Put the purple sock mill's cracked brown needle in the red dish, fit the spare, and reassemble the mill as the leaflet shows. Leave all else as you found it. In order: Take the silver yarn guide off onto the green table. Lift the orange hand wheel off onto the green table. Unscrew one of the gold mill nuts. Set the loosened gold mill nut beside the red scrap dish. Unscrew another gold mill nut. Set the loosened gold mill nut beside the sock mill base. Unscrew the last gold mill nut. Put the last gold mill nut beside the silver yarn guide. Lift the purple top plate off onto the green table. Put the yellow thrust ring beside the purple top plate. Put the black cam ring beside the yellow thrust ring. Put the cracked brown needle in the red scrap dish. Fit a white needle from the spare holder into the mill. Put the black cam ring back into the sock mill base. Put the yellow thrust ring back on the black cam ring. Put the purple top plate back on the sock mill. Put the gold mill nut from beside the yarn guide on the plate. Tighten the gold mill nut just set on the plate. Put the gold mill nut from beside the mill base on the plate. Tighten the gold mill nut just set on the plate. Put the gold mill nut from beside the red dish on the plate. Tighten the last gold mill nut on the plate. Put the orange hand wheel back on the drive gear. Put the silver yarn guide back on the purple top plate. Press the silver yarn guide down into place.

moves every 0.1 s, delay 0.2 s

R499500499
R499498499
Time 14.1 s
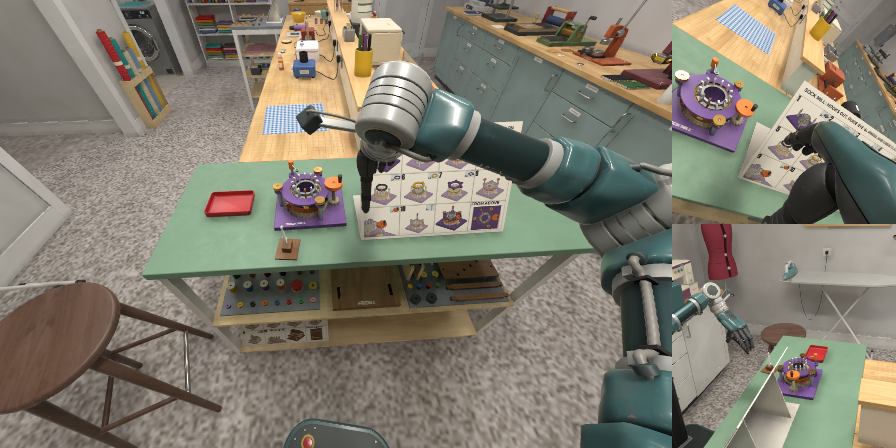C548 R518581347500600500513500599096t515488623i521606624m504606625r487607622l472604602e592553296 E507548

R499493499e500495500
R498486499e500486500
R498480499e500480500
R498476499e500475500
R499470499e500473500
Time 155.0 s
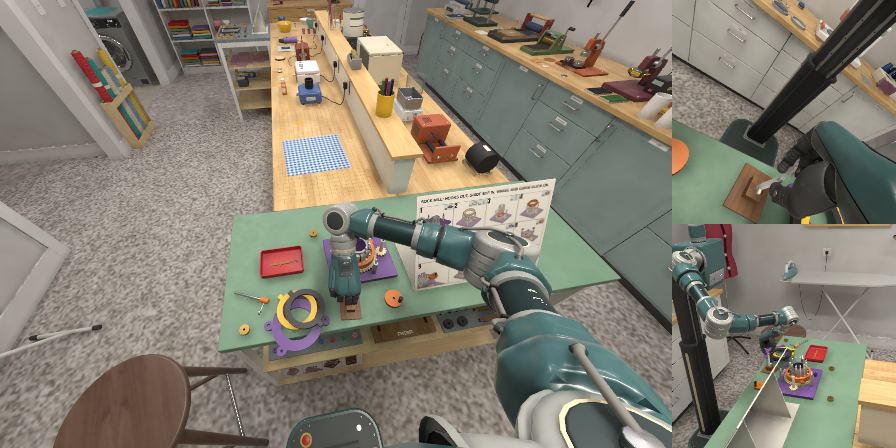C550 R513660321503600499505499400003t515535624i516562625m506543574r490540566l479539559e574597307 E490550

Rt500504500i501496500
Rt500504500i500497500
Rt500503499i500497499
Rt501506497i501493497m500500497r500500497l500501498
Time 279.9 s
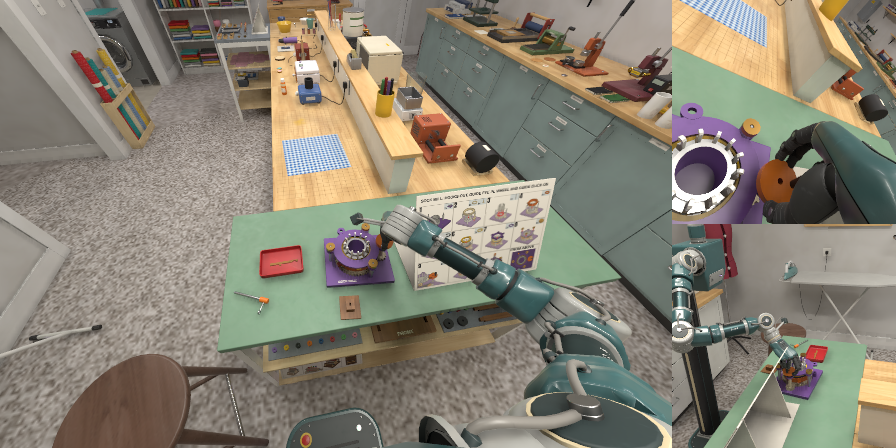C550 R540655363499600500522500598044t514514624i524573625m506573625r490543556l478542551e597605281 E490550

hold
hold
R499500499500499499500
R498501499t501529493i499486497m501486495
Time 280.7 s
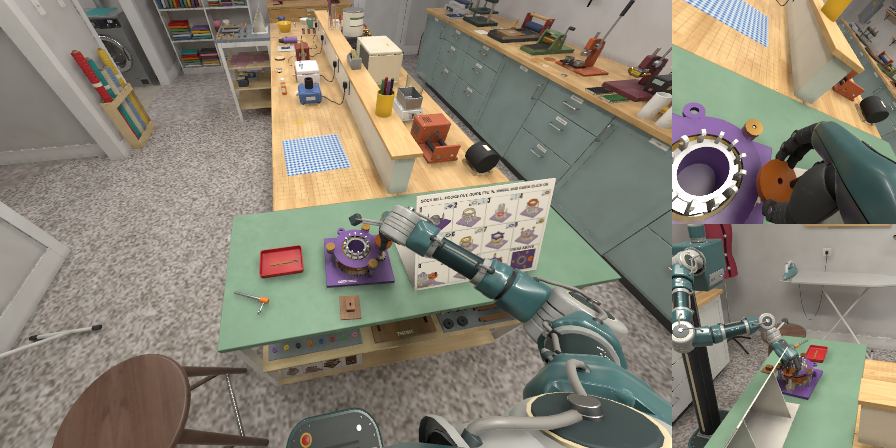C550 R540656364500600500521500598044t515514624i524574625m506573625r490543556l478542551e596606281 E490550

R499505499
R499504499t502530493i498486497m500486495
R500503498t502534492i498484497m500484495
Rt502537490i498483496m499482494
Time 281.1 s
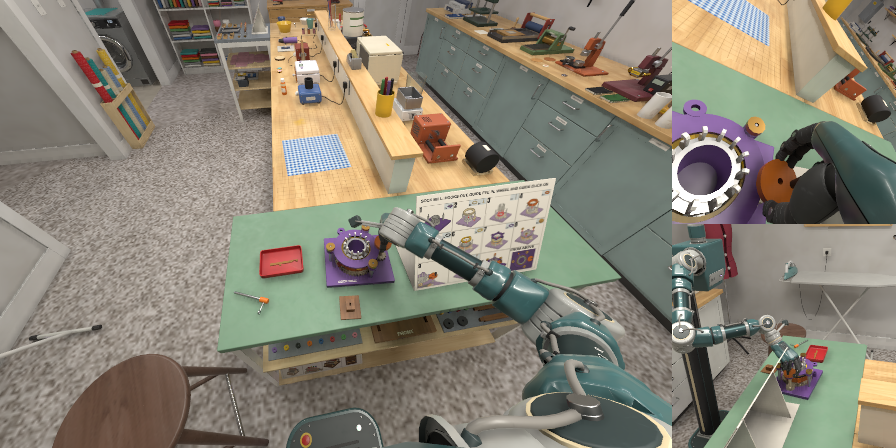C550 R540658364500600500521500598044t515514624i524574625m506573625r490543556l478542551e596606281 E490550

R499499499
hold
Rt503537490
hold
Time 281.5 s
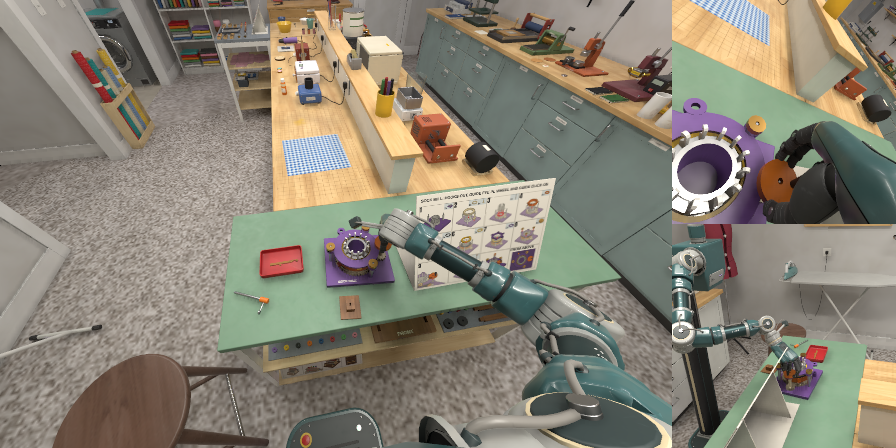C550 R540658364500600500521500598043t515515624i524573625m506573625r490543556l478542551e596606281 E490550

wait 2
R500503498t502530493i498486497m501485495
R500507497t502526495i498488498m501487496
R499510497t502528494i498487497
R499512496t502532492i498485496m500485495
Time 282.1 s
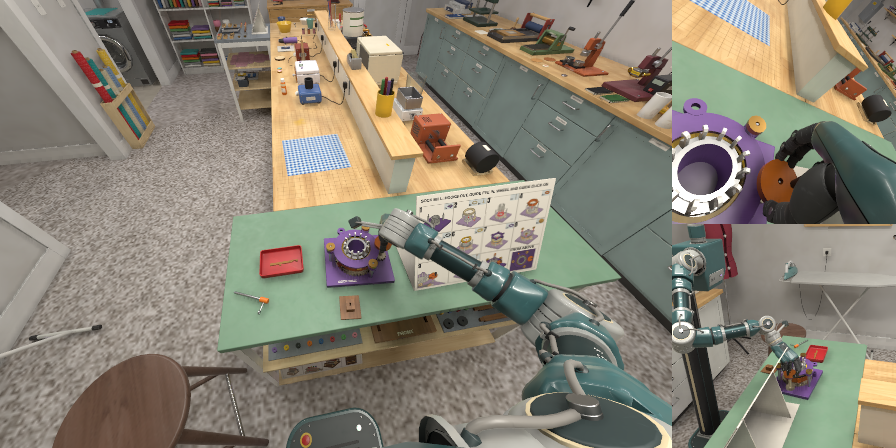C550 R540659364500600501521499598043t515514624i524573625m506573625r490543556l478542551e596606281 E490550

R499513496t502535491i498483496m499483494
R499513496t503537490
R499512497
hold
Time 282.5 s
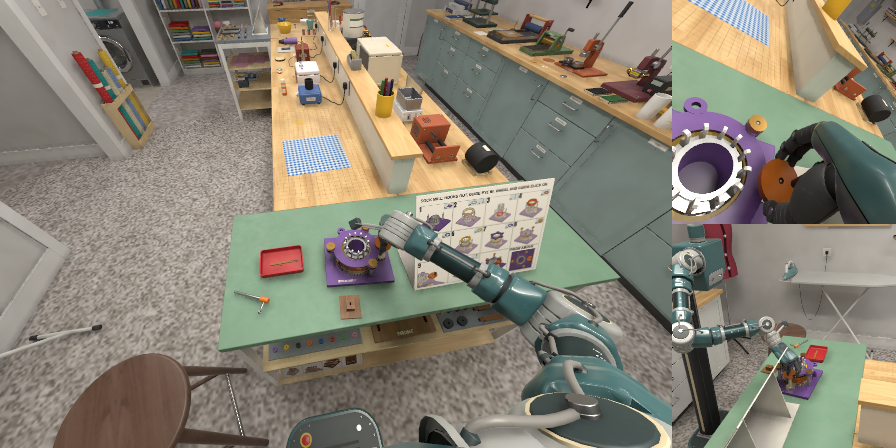C550 R540659365499600501521499598043t514515624i524573625m506573625r490543556l478542551e596607282 E490550

R500508497
R500505498
R500502499
R499499499
hold
R499499499
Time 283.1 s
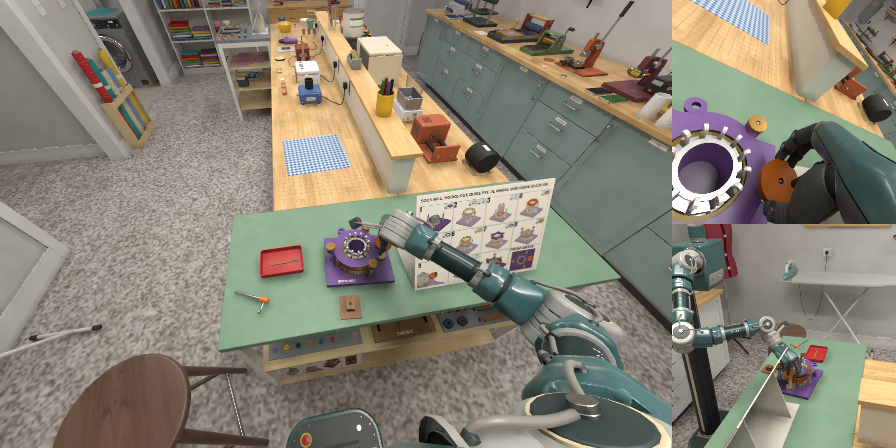C550 R540659364499600500521500598043t515515624i524573625m506573625r490543556l478542551e596607281 E490550

hold
Rt503534491i498485496m500484495
Rt502527495i498488498m500488497
Rt501514498i499494499m500494498
Rt500501500i500499500m500499500
R500498499t500499500i500501500m500501500
Rt500499500i500501500m500501500
R499492498t500499500i500502500m500502500
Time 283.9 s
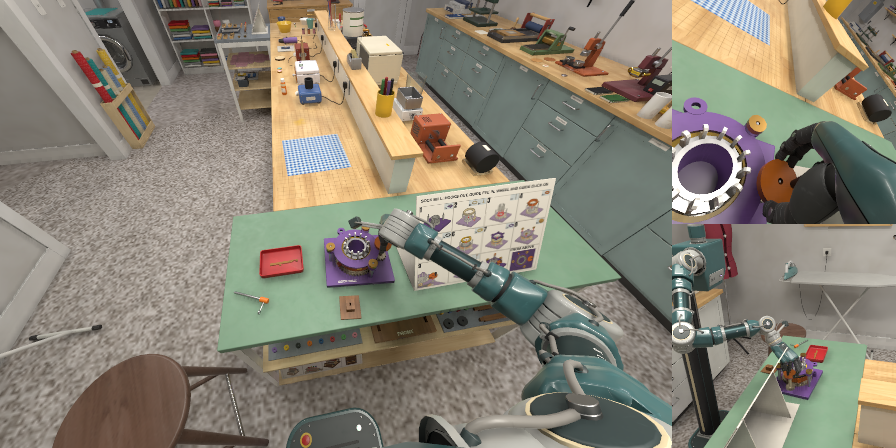C550 R540659364500600500521500598045t515513624i524574625m506574625r490543556l478542551e596607281 E490550

R499483498t500498500i500503500m500503500
R499475499t500494500i500508500m500509500r500498504l500499503
R499473499t500493500i499511500m500511500r500499503
R499479499t500496500r500498507l501498506
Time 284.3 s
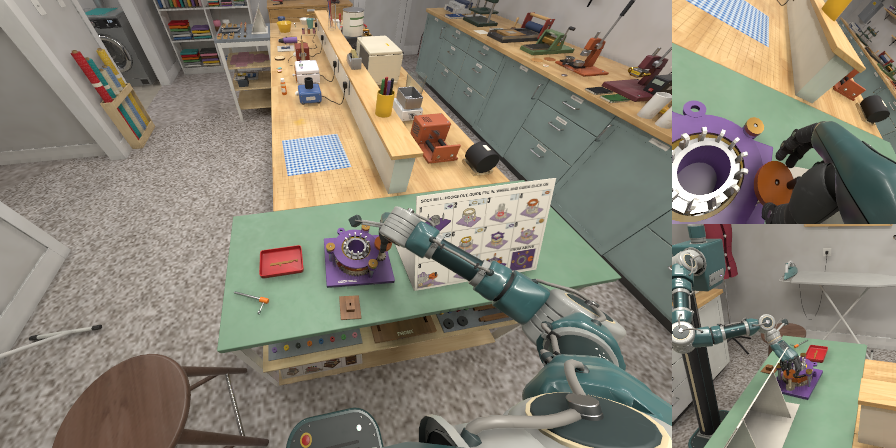C550 R540654363500600501521500598051t514511624i524577625m506577625r490543556l478542551e597605282 E490550

R499488499r500500504l501499503
Rr500500504
Rm500501500r500500502l500500502
Rt501501500r500500502
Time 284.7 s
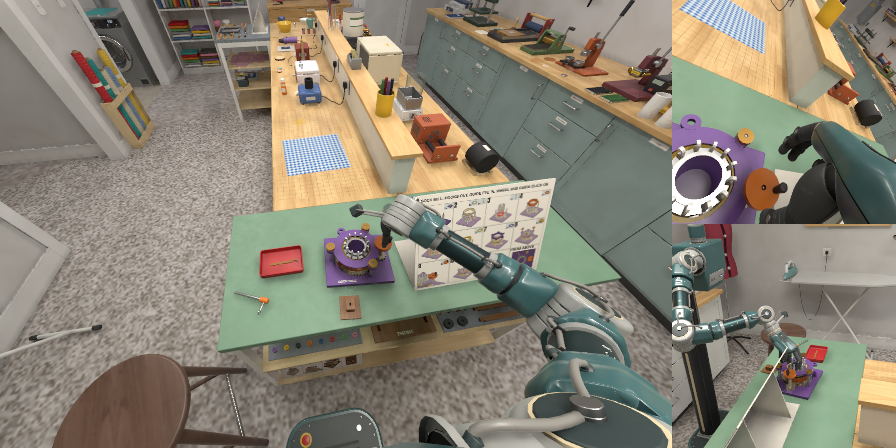C550 R540648363499600500521500598066t514506624i524587625m506586625r490541562l478540556e597603283 E490550

hold
Rt500499500i499503500m500495499r500499501l501499501
Rt500493501i497509501m499478490r500499501
Rt500486500i494515500m499464472
Rt500484499i493514498m500464460r500500501l500500501
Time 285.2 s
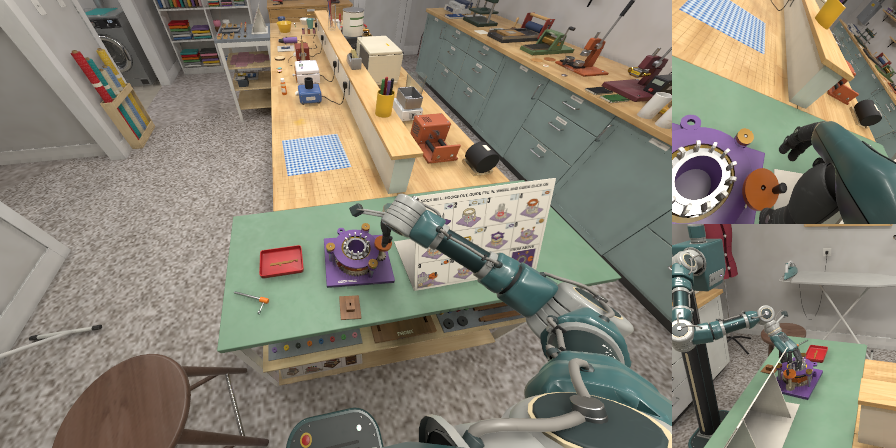C550 R540648363500600500521500598066t515504625i522591626m506579623r490541565l479539558e597603283 E490550

Rm501479462r500500501
hold
hold
Rt500499500m500500497
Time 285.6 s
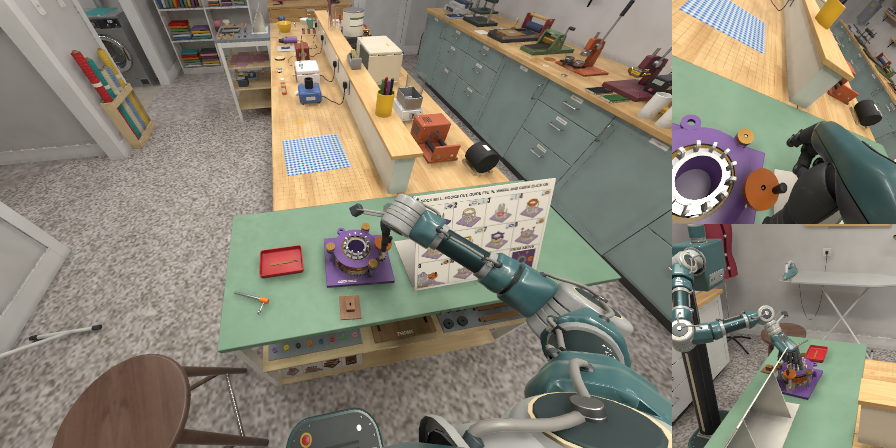C550 R540648363500600500521500598070t515489623i516605624m506544580r490541566l479539559e597603283 E490550

Rm500500498
hold
R497497498500500501500t500510501i499496501
R492490495500499504500t500512501i499491501
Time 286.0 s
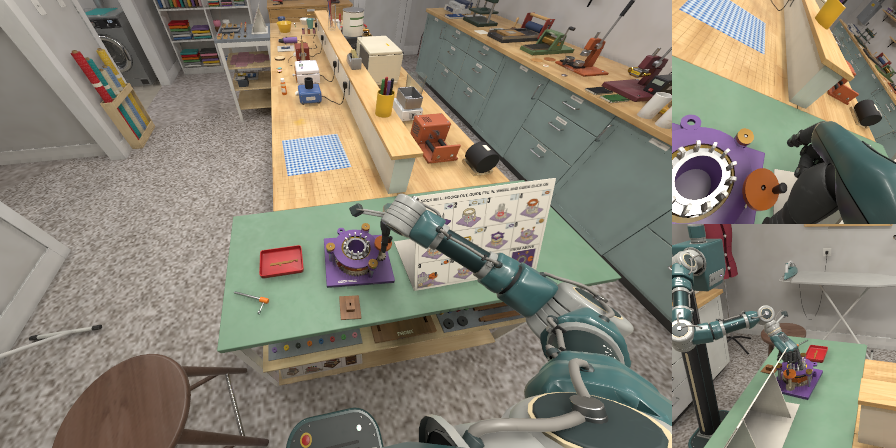C550 R540648363500600500521500598071t515488623i515605624m506543574r490540566l479539559e597603283 E490550

R483486490501499507500t500512501i500489501
R468488483502499510500t500511500i500487500e497504499
R454495477503500511500t500513500i500487500e490512499
R445501473503500512500t500513500i500487500
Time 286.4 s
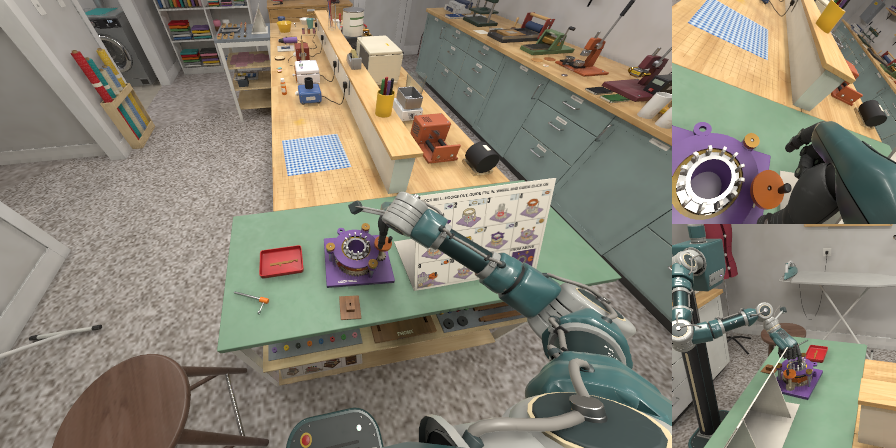C550 R535644361493600501520500598053t515500624i515595625m506543574r490540566l479539559e598603282 E490550

R441507472502499513500t500512500i500487500
R440511472502499513500t500511500i500488500
R441513472502499512500t500509500i500489500
R441515472502499512500t500507500i500495500e470527491
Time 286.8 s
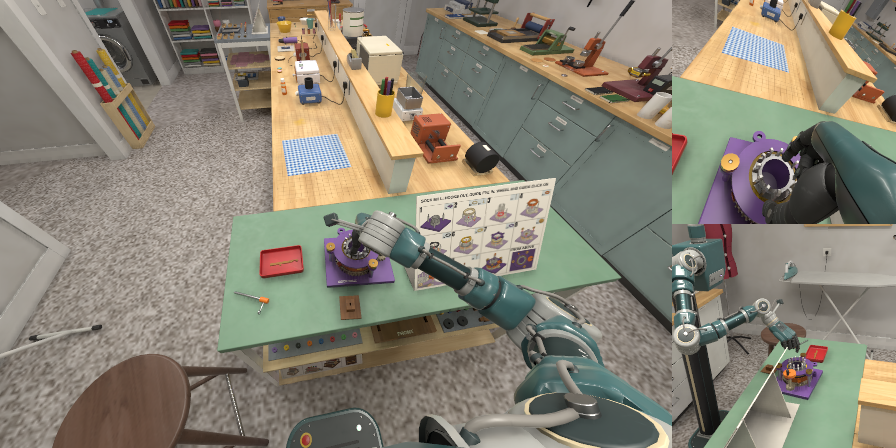C550 R513645352476597505520500598030t515515624i515578625m506543574r490540566l479539559e592611282 E490550

R442517473502500511500t500502500i500496500e469525490
R442519474502500511500t500499500i500499500e467525487
R442521474502499511500t501505499i501492499m500500499r500500499e466525484
R443523474502499511500t500501500i500499500m500501500r500499500e465523482
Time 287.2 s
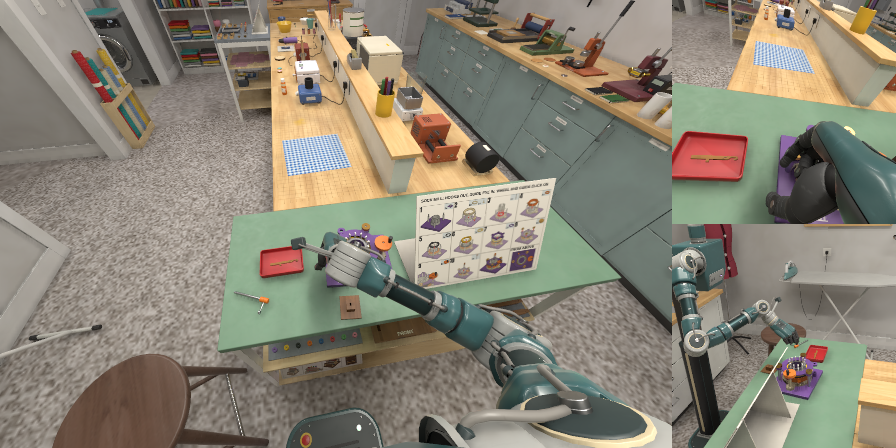C550 R489651341461592507519500598019t515523624i515570625m506543574r490540566l479539559e579622278 E490550

R444525476502500511500t500506499i500495499r500500499e465521481
R446528478502500511500t500499500i500503500m500500501r500500501e465518480
R452528482502499510500i500502500e469514481
R464525488502499506500e476509486
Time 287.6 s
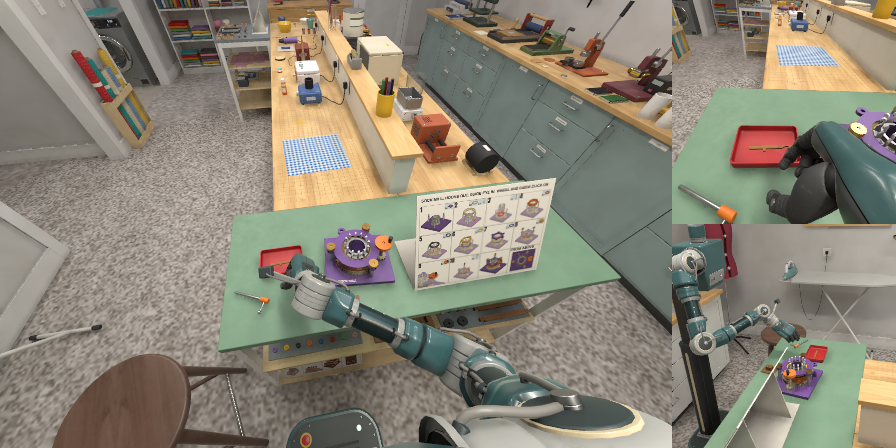C550 R466661332448585509518501598014t515526624i515566625m506544574r490540566l479539559e565631272 E490550

R479519493501500503500e484505492
R491510497
hold
hold
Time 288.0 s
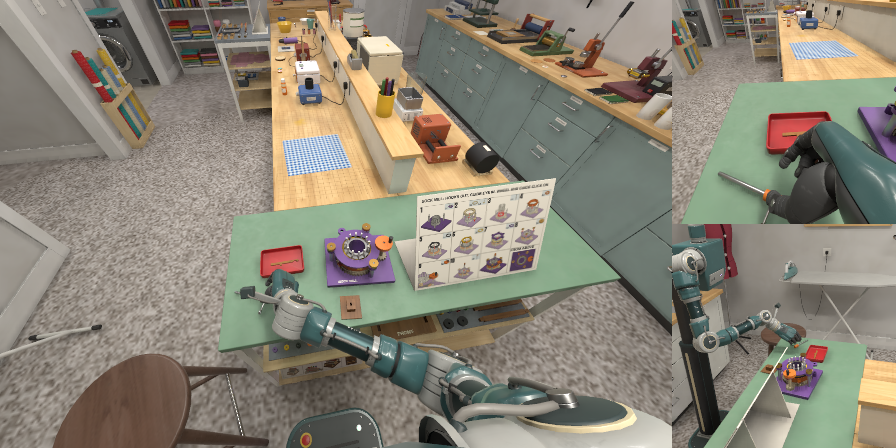C550 R453670328441580510518500598017t515524624i516569625m506543574r490540567l479539559e554636266 E490550

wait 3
R500500500
hold
hold
R499500499
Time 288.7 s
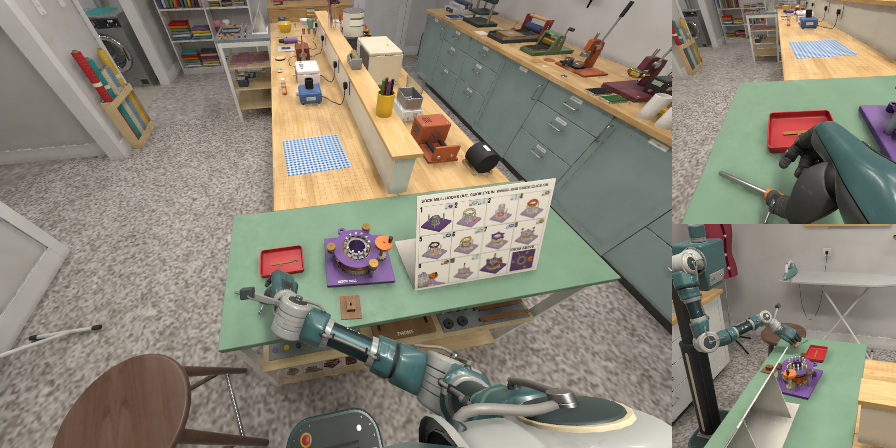C550 R453670328441580510518500598017t515524624i516569625m506543574r490540567l479539559e554636266 E490550

hold
R498501499
R496507498500503500500
R492515496500506501500
R490521495500507500500
R490522496501506500500
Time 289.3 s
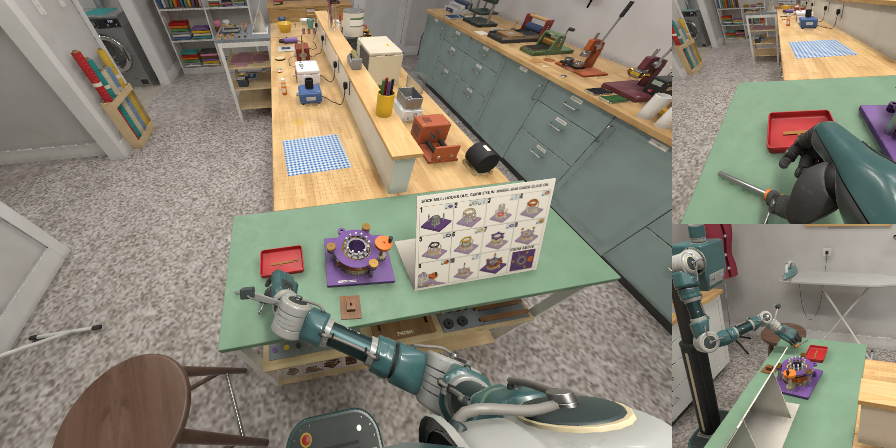C550 R452672328441580512520500598017t515524624i516569625m506543574r490540567l479539559e551637264 E490550

R494519497501504500500
R497515498500502500500e495501498
R500508499500501500500
hold
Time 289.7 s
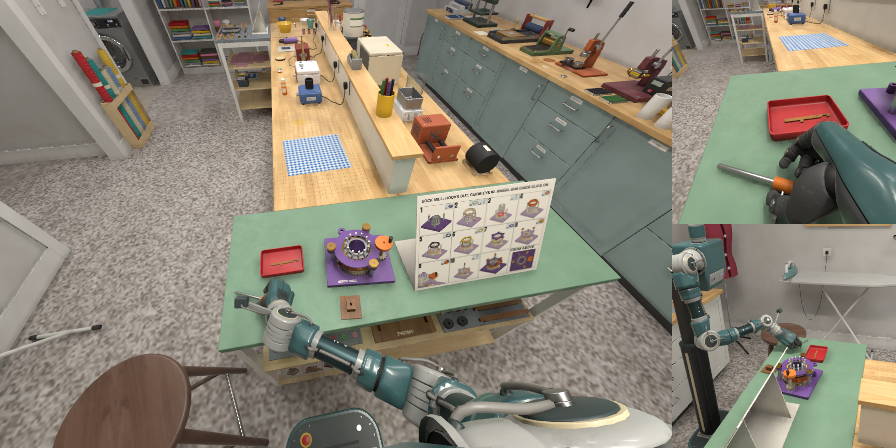C550 R449679327442580516527500596017t515524624i516569625m506543574r490540567l479539559e547638260 E490550

R500502499
Rt499503500i500498500r500500499
Rt499508499i500493499m500500498r500500498l500501499
Rt500515497i501487497m500500497r500500497l501500497
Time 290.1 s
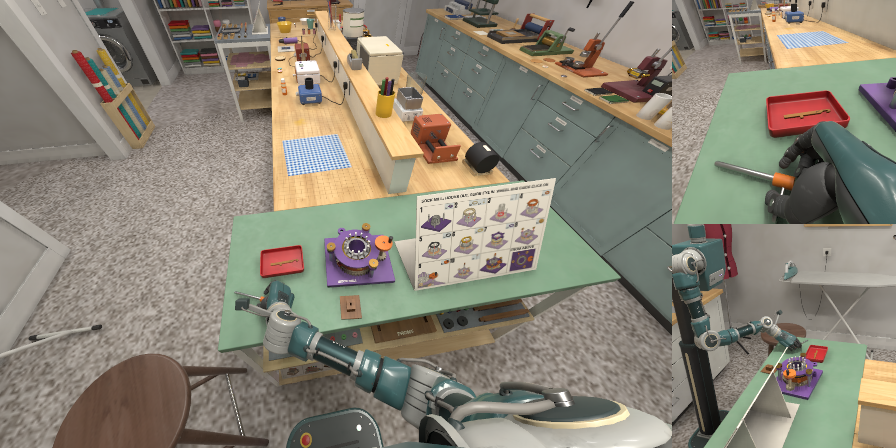C550 R449681327442580517527500596017t516524624i516569625m506543574r490540567l479539559e546638260 E490550

Rt500521494i502481494m500500497r500500497l501500497
R499499499t500517495i502484495m500500497r500500497l501501497
R500495499t500515495m500500497r500500497l501500498
R500490499t500513496m500500497r500500497l500500498
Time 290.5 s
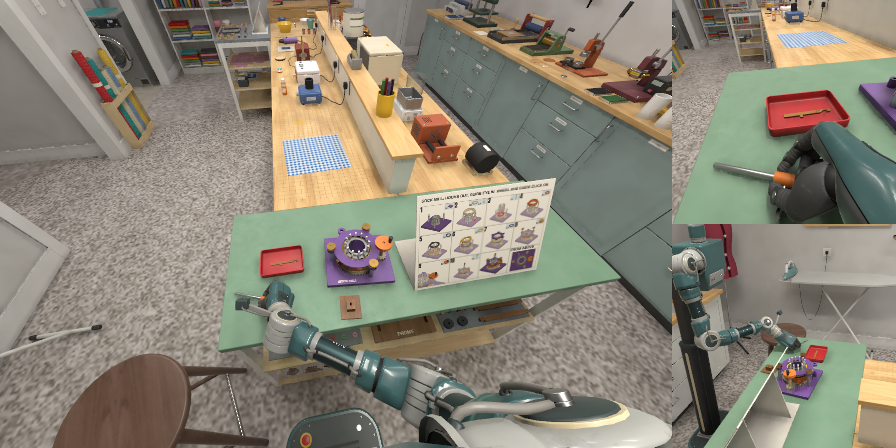C550 R449681327442580516527500596002t517534623i516560623m506543571r490540563l479539556e546638260 E490550

R499486499t500507498i501493498m500500497r500500497l500500498
R499485499t500504499i501497499m500500497l500500498
R499490499m500500497r500501497l500501498
Rt501506499i501495499m500500497l500501498
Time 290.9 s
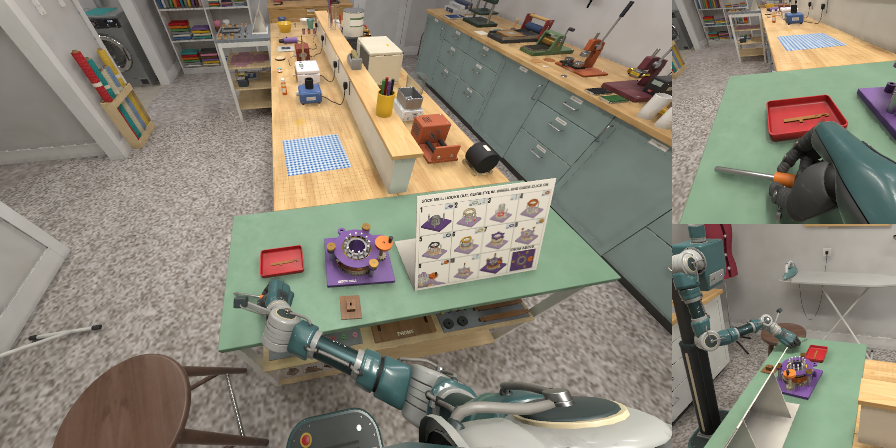C550 R449677327442580516528500596003t516533623i516560624m507543567r490540559l479540554e546638261 E490550

R499500499
Rm500501498r499501499l500501499
R500499500t501507498i501493498
R502491503499498495500t501513496i501488496m500501499r500501499
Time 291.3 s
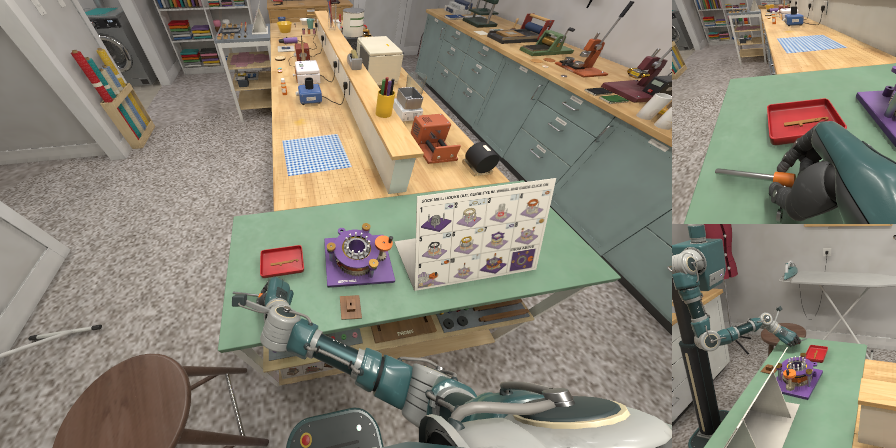C550 R449676327442580516527500596003t516534624i516560624m507543564r490541557l479541552e546638261 E490550

R507480508498495488500i501487496r500501499
R515470516498491481500t502515495i502486495e504488537
R524465523498489476500r500501499e506482546
R529463529498488474500t502519493i503482493e506478548
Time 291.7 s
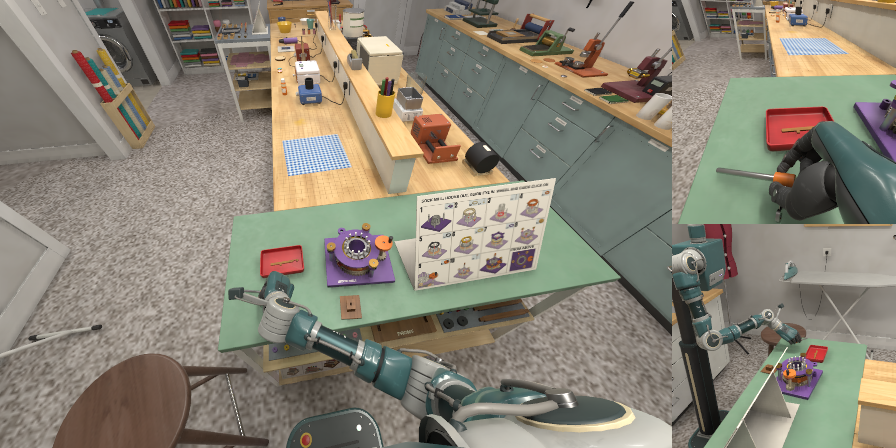C550 R453670331453588511521499598003t516534624i516559624m507545563r490542556l478541551e547636268 E490550

R532465531499489475500t503522491i504479491e506476545
R533467531500489475500t503525489i505476489
R534469531501489476500t503525489
R533470531502489476500t502518493i502482493m500501499l500501499
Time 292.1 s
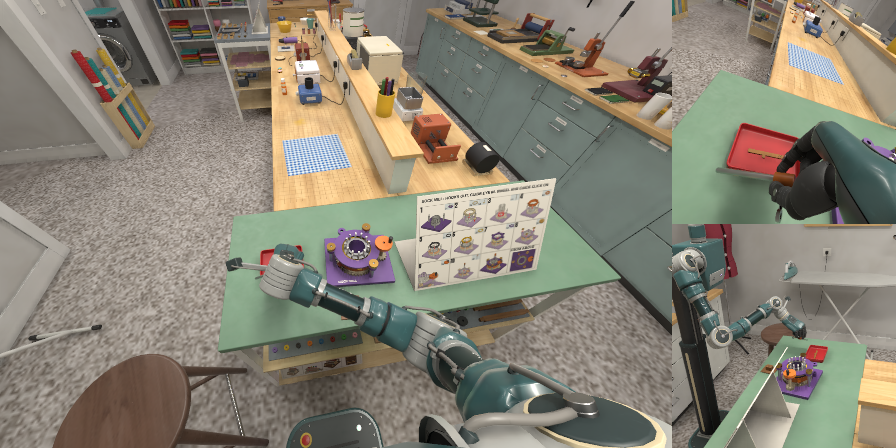C550 R467656342485599505505496600002t516535623i517559624m507545563r490543556l478541551e550627286 E490550

R534472531503490476500t501512496i502487496
R535473531504490476500
R535475531505489476500i502487495
R536477532506489476500e518471523
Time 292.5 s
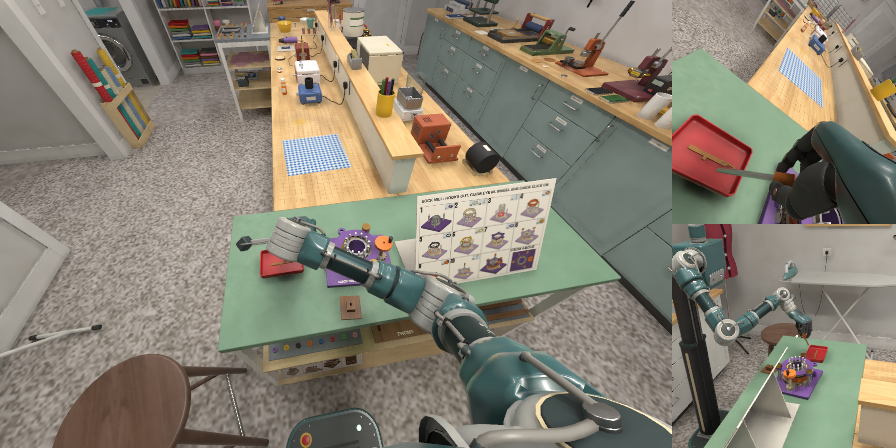C550 R480646354513599507490494599003t516535623i516560625m507545562r490543556l478542550e553619295 E490550

R537478532507489476500e519471520
R537482531509489476500e521475515
R535487529510488476500t502515495i502486495m500500501
R527496523508490481500
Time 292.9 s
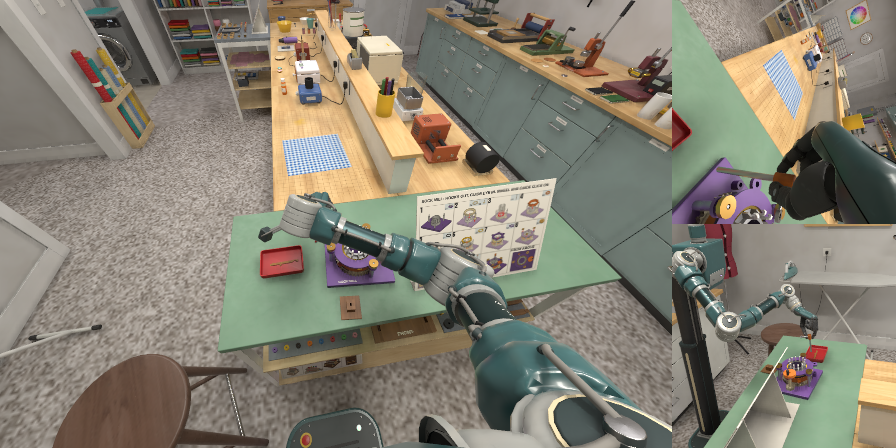C550 R496637367542589519472492596003t516534624i516559624m507546562r490543556l478542550e559608304 E490550

R518503515506493487500t502513495i502487495
R508506506503497493500
R502503501502499497500
hold
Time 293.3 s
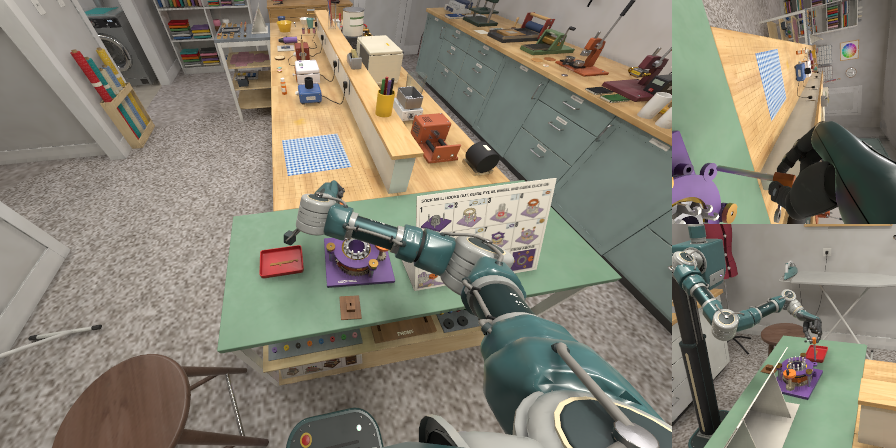C550 R508635377559573534459492591003t517534623i516559624m507545563r490543556l478542550e566602307 E490550

hold
hold
R499500498499500500500
R498501498498499498500
R497502498497499497500
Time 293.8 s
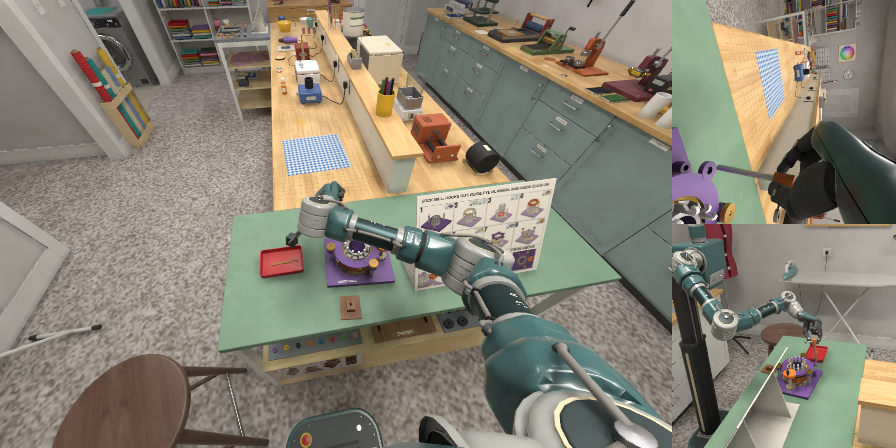C550 R508635377560573534459491591003t517534623i516559624m507545563r490543556l478542550e566602306 E490550

R496502499497499496500
R496503499497499496500
R498504498
R500505498
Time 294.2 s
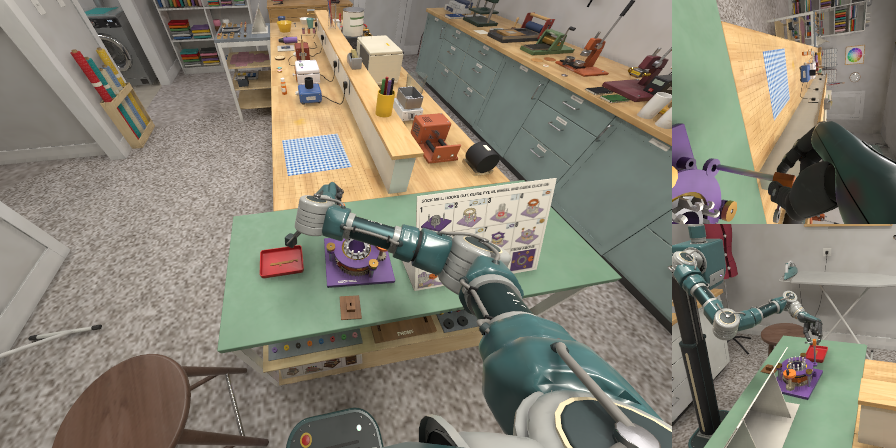C550 R507636377562571532457497590003t517534623i516559624m507545563r490543556l478542550e565602307 E490550

R500505498
R499505499
R498505499
R499506499
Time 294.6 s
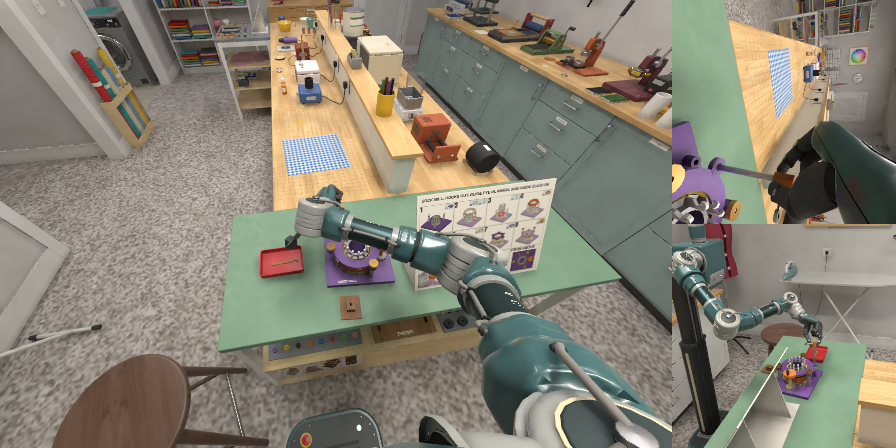C550 R507638377563571532457498590003t517534623i516559624m507545563r490543556l478542550e564602307 E490550

R499506499t500513496
R500505499
R499504499
R499505498
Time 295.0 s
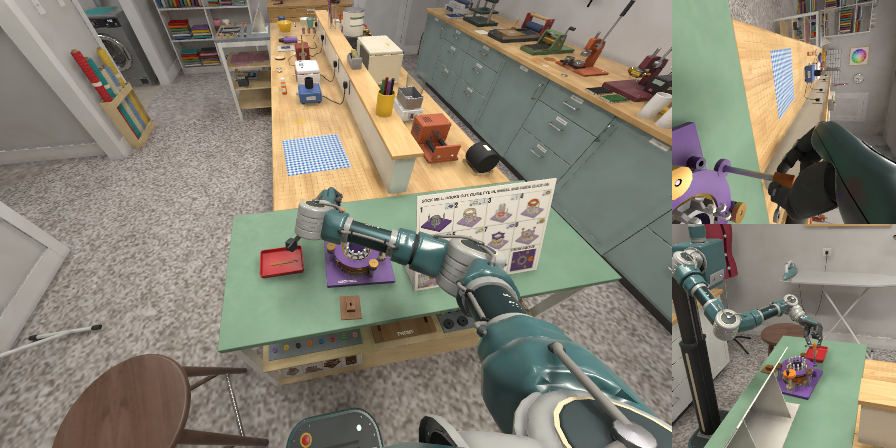C550 R507641377563571532457498590003t517534623i516559624m507545563r490543556l478542550e564603307 E490550

R499505498
R499505499
R499505499
R499505499
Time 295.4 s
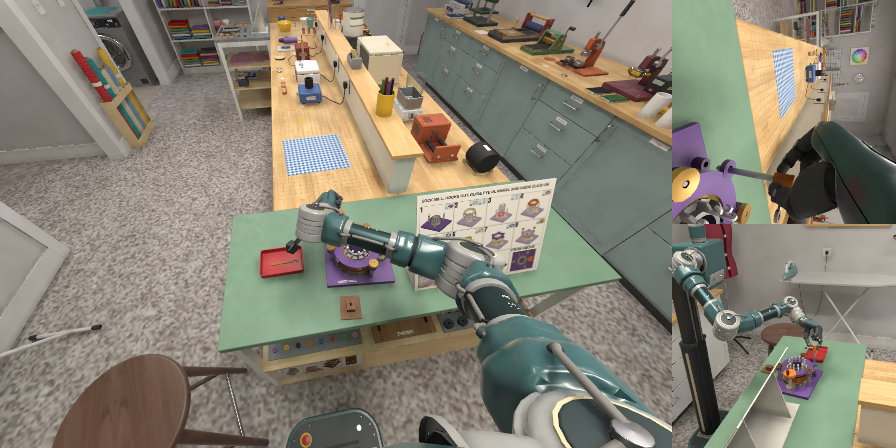C550 R507643377563571532457498590003t517534624i516559624m507545563r490543556l478542550e564604306 E490550

R499505499
R499505499
R499506498
R499505498
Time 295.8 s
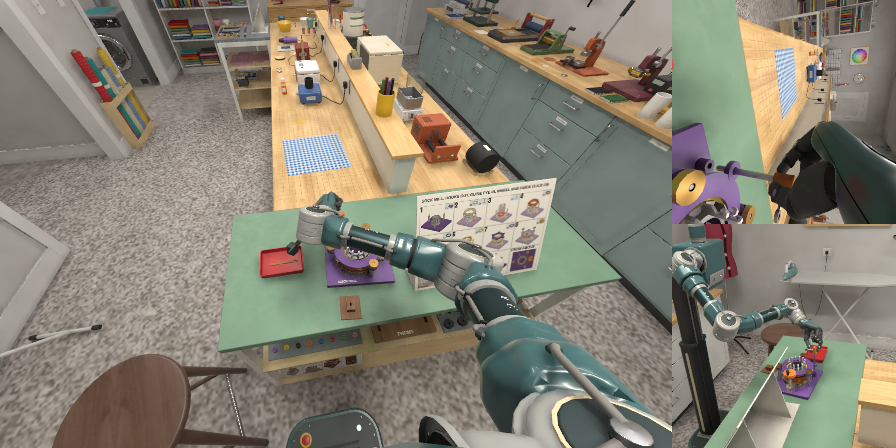C550 R507646377563571532457498590003t517534624i516559624m507545563r490543556l478542550e563605306 E490550

R499505499
R499504499
hold
hold
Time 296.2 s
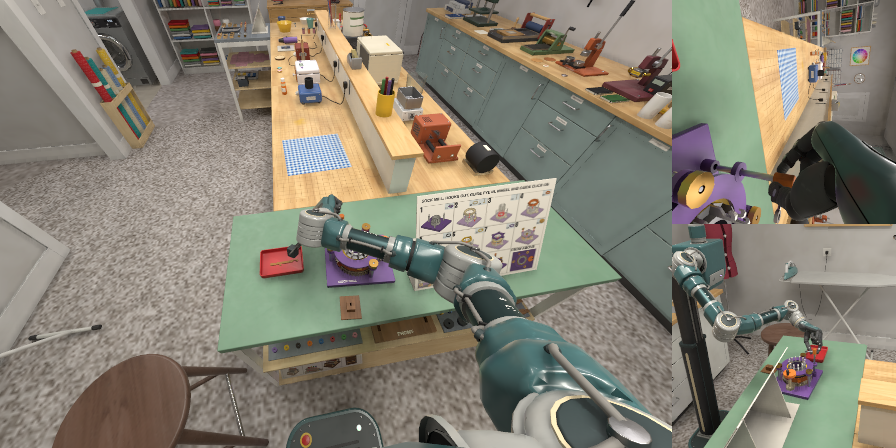C550 R507648377563571532457498590003t517534624i516559624m507545563r490543556l478542550e563606305 E490550

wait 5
R500498499e500496502
R500499500501501500500e500497502
R500499500
hold
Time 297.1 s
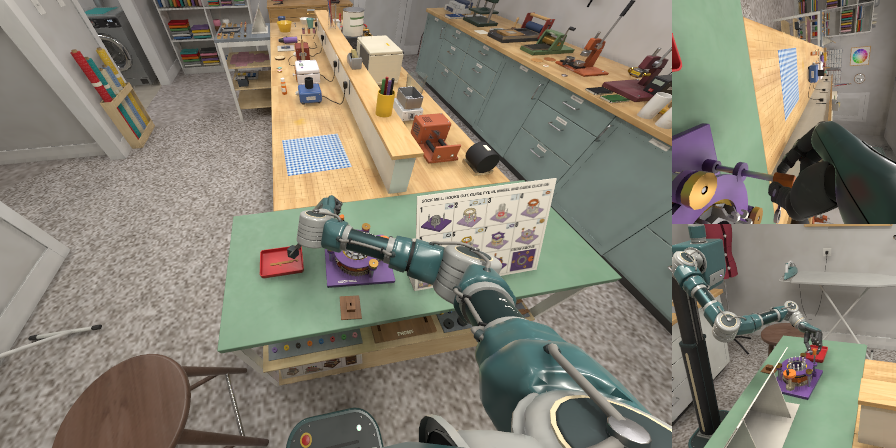C550 R507648377563571532457498590003t517534624i516559624m507545563r490543556l478542550e563605305 E490550

hold
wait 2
R499501498
R499502499
R499503499
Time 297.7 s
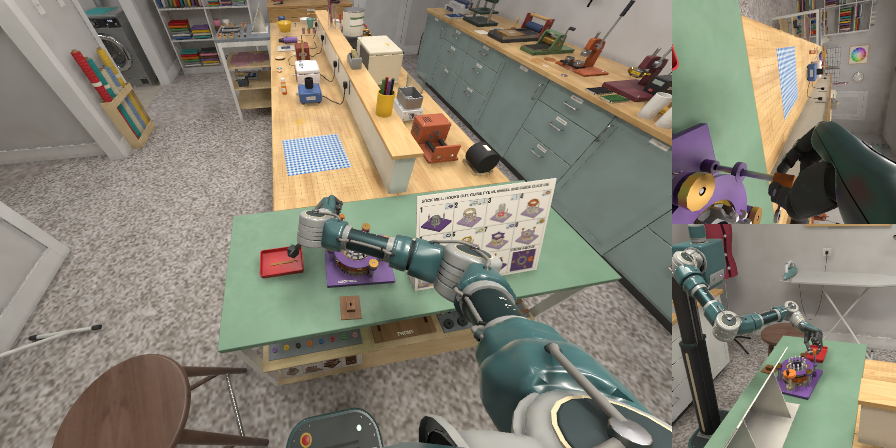C550 R507648377563571532457497590003t517534624i516559624m507545563r490543556l478542550e563605305 E490550

R499502499
R499502498
R499502498
R499503499
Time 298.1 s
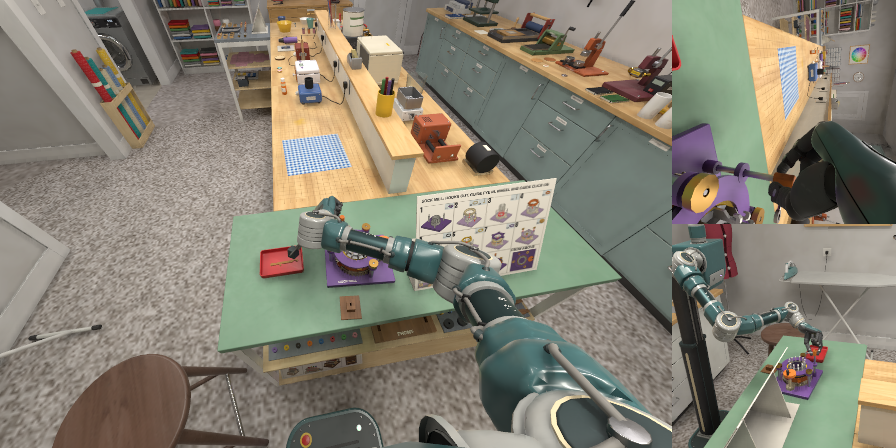C550 R507649377563571532457497590003t517534624i516559624m507545563r490543556l478542550e563606305 E490550

R499504499
R500505499
R500505498
R500504498
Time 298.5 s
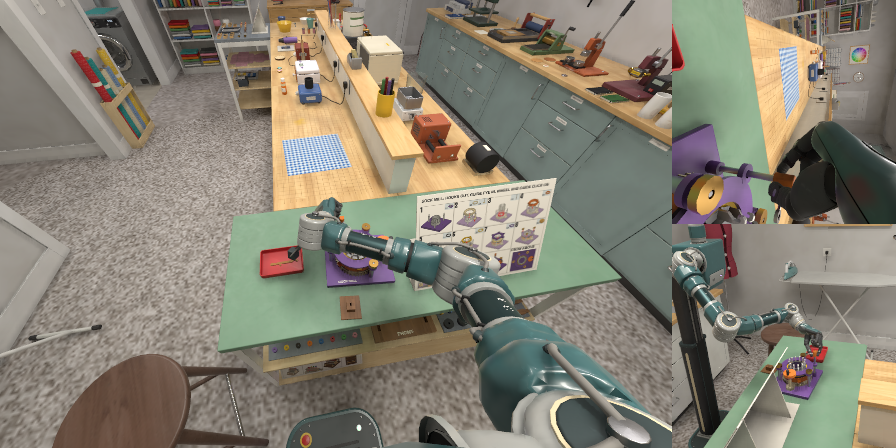C550 R507651377563571532457497590003t517534624i516559624m507545563r490543556l478542550e562606305 E490550

R499504499
hold
hold
hold
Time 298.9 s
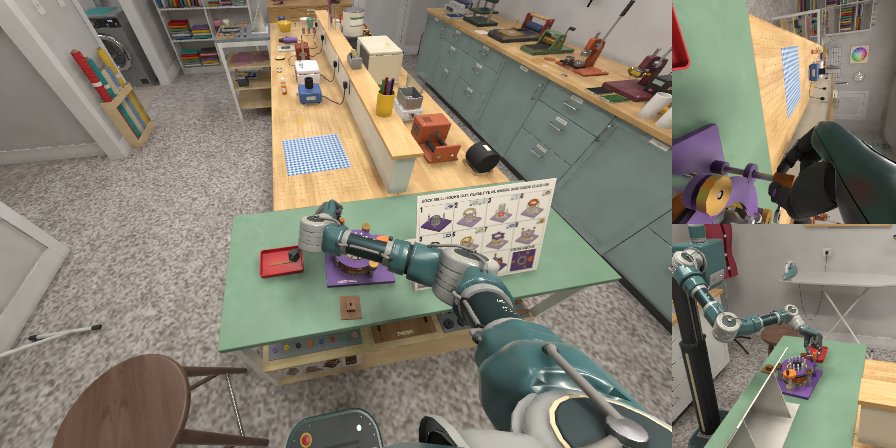C550 R507653377563571532458497591003t517534624i516559624m507545563r490543556l478542550e562607304 E490550

R499499498t501511497i502491497
R498499498t500504499i500497499
Rt500499500i500501500
R497499497t500499500i500501500
R496499496t500498500i500501500
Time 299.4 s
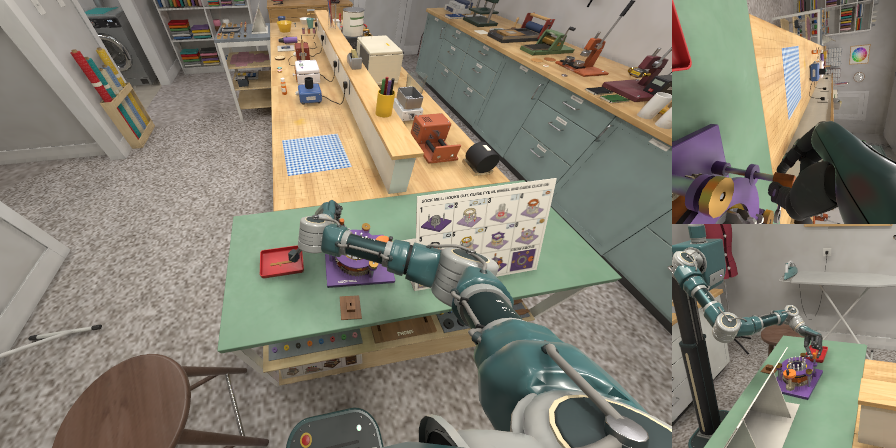C550 R507653377563571532457497590004t517533624i516559624m507545563r490543556l478542550e562607304 E490550

R493500494t500498500i500502500
R491500493t500496500i500503500
R490499493t500496500i500504500m500500502r500499502l500499501
R493499495t499496500i499504500m500497505r500498506l501498505
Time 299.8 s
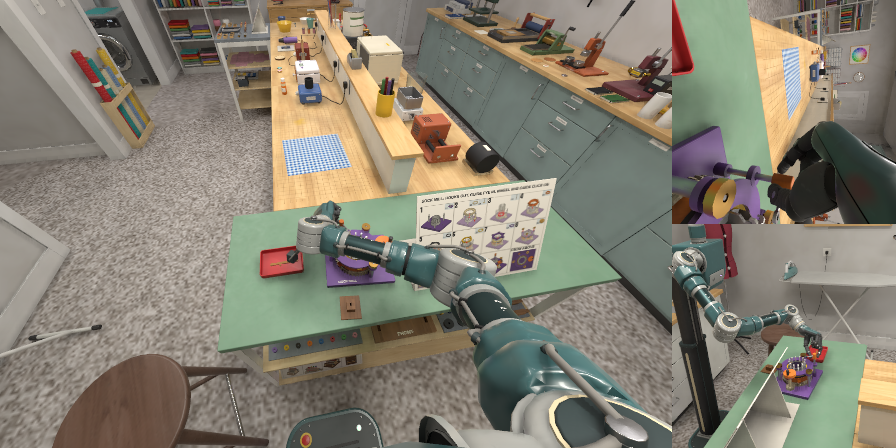C550 R506653376563571532457497590007t517531624i516561624m507546563r490543556l478542550e561607304 E490550

Ri499503501m500500506r500499505l501497505
Rm500499504r500499503l501498505
Ri500501501r500500502l500500503
Rm499500502r500500502l500500503
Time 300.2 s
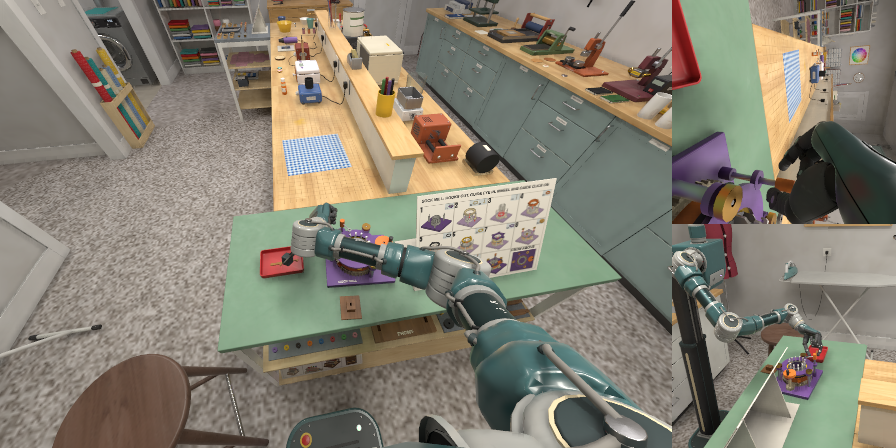C550 R503653374563571532457497590013t516527624i515566625m507544567r490541560l479540554e559608304 E490550

R500495499498499503500t499504501i500494500m499500505r500499505l500500503
R502487500494496509500
R505480501491492514500i500493499m500500504
R506476501489490517500t500506500i501494500
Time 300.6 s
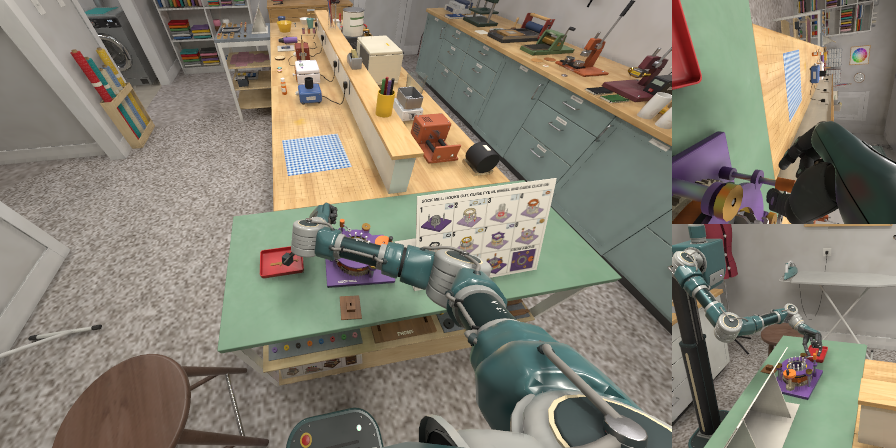C550 R503653374562572531457498590013t516527624i515567626m506544571r490541563l478539558e560608304 E490550

R508479502487491519500t500506500i501495500e534483498
R510484505486493521500t500506499i501495500
R512491507487496520500t500506500i500494500
R511496507489498517500t500505500i500495500
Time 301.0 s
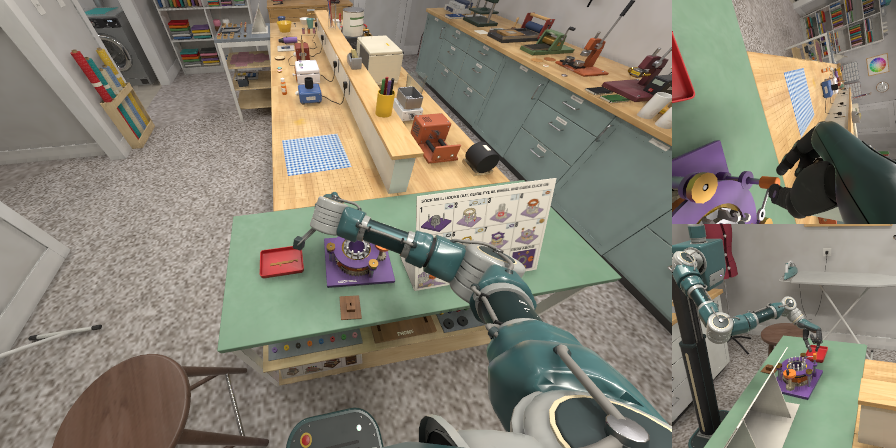C550 R505646375541588526447500585002t515533625i516558626m506544574r490540566l478539559e572603303 E490550

R508499505492500511500t500504500i501495500
Ri500497499
Rt500507497i501491497m500500499r500500499
Rt501515494i502485494m500500497r500500497l501500497
